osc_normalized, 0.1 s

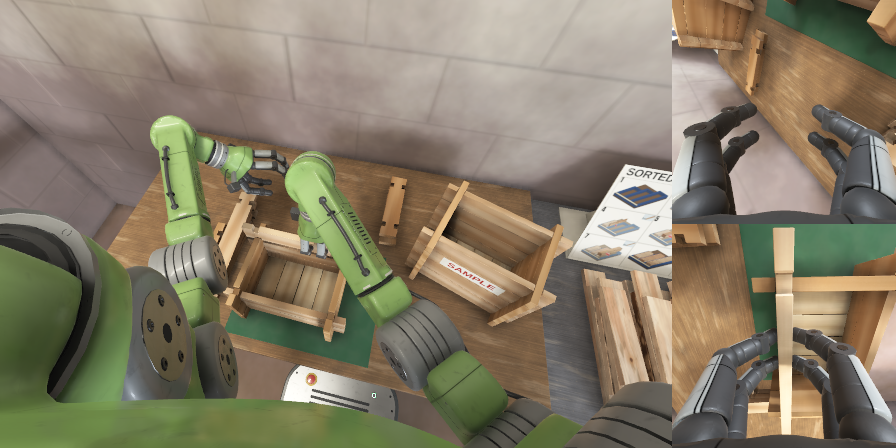R 406 129 160, 0 -1 -100, -100 2 0, 8, tips 18 -11 146, 18 13 147, -18 13 146, -18 -11 146. L 553 282 184, 28 -65 -71, -28 65 -71, 61, tips 18 38 146, 18 -38 146, -18 -38 146, -18 38 147. Base. Head 13 60. Camera 98 17 828, 48 11 -87, 22 -97 0

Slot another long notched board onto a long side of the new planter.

[-0.003, -0.002, -0.023, 0.000, 0.000, 0.000, 1.00, 0.000, 0.000, 0.000, 0.000, 0.000, 0.000, 0.000, 0.000, 0.000, 0.000, 0.000, 0.000, 0.000, 0.000, 0.000, 0.000, 0.000, 0.000, 0.03, 0.000, 0.000, 0.000, 0.000, 0.000, 0.000, 0.000, 0.000, 0.000, 0.000, 0.000, 0.000, 0.000, 0.000, 0.000, 0.000, 0.000]
